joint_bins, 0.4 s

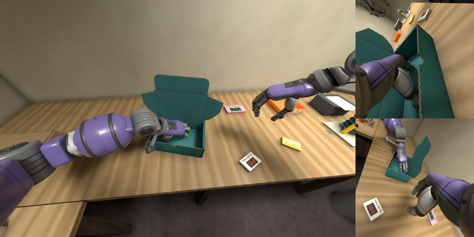R joints 72 74 -34 103 105 -77 -38, 460 -311 183, 0 0 -100, 49 87 0, 36, tips 15 22 124, 21 73 125, 4 72 125, -13 73 122. L joints 77 38 -73 110 48 -51 -12, 489 11 14, 34 5 -94, -23 97 -3, 96, tips 12 13 122, 22 -104 125, 4 -106 126, -13 -107 122. Torso joints 440. Base. Head 0 46. Camera 163 0 475, 69 0 -72, 0 -100 0

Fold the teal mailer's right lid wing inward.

128 128 128 128 128 128 128 95 128 128 128 128 128 128 128 128 128 128 128 128 126 125 131 128 118 123 141 255 129 128 128 127 127 128 128 128 128 128 128 128 128 128 128 128 128 128
